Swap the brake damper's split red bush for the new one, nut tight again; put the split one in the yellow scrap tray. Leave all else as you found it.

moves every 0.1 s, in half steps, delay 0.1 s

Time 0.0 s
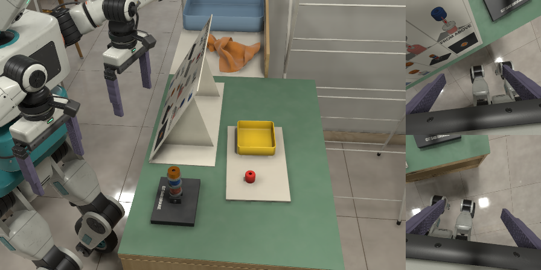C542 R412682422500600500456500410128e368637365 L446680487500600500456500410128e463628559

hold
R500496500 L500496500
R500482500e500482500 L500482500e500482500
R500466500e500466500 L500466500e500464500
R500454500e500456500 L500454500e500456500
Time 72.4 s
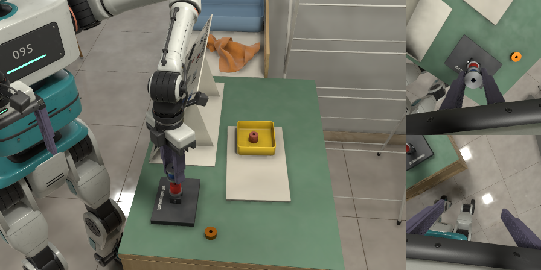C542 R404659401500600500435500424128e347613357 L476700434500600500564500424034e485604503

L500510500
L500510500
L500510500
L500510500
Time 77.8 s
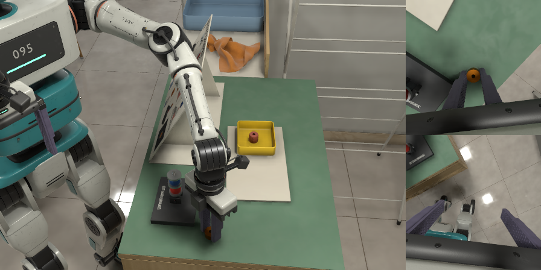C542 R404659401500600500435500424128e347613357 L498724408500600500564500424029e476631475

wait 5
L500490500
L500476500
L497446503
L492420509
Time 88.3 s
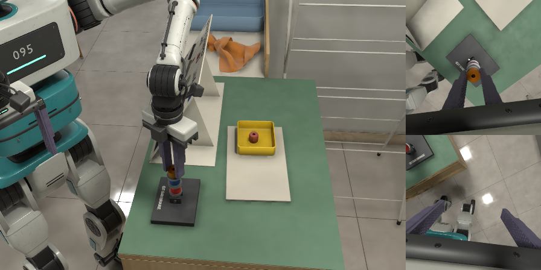C542 R404659401500600500435500424128e347613357 L476696434500600500572500431029e484602504

L501500498500610500500
L501500498500610500500e508516506
L501500498500610500500
L500500500500610500500
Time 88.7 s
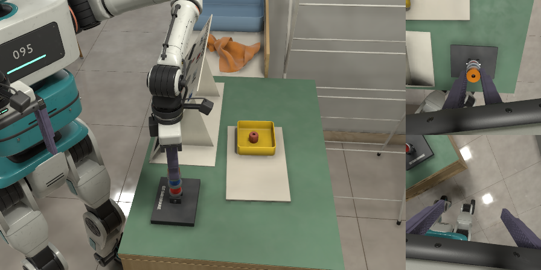C542 R404659401500600500435500424128e347613357 L476696434500600500500500400029e486605505

L500500500500610500500e505514507
L500500500500612500500
L500500500500612500500e505512504
L500500500500610500500
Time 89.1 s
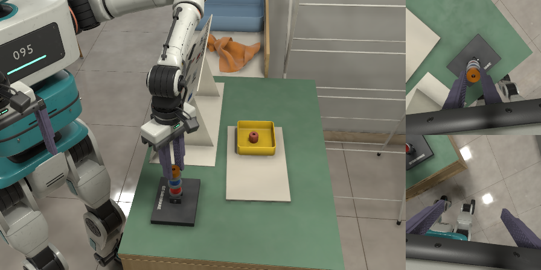C542 R404659401500600500435500424128e347613357 L476696434500600500426500433029e487609505

L500500500500610500500e503508503
L500500500499610502500
L500500500500610500500
L500500500500610500500e503512503
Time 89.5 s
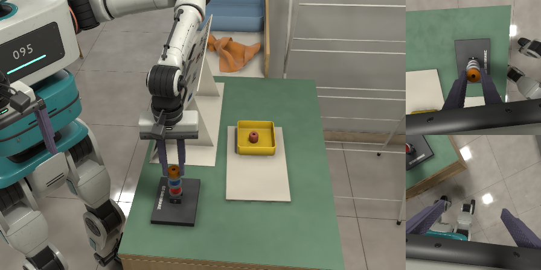C542 R404659401500600500435500424128e347613357 L476696434500600500401500510029e488611506

L500500500500610500500
L500500500500610500500e502506501
L501500498500612500500
L501500498500612500500
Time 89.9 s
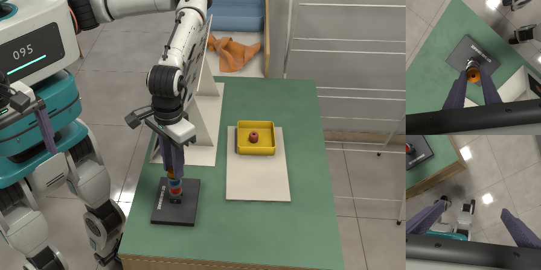C542 R404659401500600500435500424128e347613357 L476696434500600500441500581029e489614507

L501500498500610500500e502506501
L501500498500610500500
L501500498500610500500
L501500498500610500500e502508501
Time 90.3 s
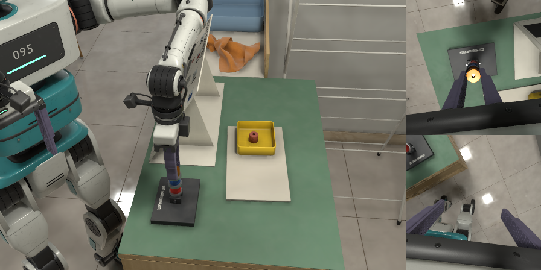C542 R404659401500600500435500424128e347613357 L476696434500600500521500598029e489616507

L501500498500610500500
L501500498500608500514
L501500498500600500508e502506501
L501500498500584500500
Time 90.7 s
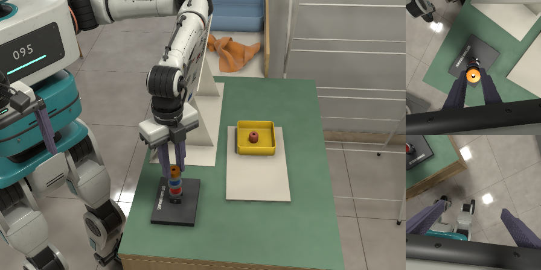C542 R404659401500600500435500424128e347613357 L476696434500600500586500551029e490619507

L501500498500550500500
hold
hold
hold
